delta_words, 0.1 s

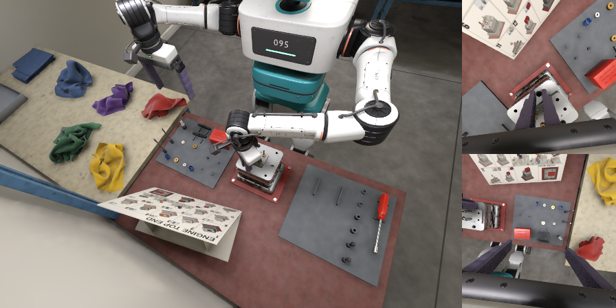R -272 507 536, 0 100 0, -88 0 48, 128. L -47 702 320, 0 100 0, -52 0 85, 15. Base. Camera 866, -13 88 47, 99 15 0

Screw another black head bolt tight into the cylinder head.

R right 0 L right 0 ccw 7 open 1 B500500500
